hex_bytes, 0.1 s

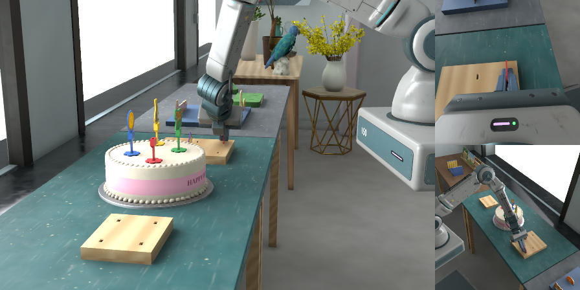R 19 386 1538, 11 71 70, 99 1 -16, 2. Camera 429, 0 26 97, 100 0 0

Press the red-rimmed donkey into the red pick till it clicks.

8737FB77C800800800FFF
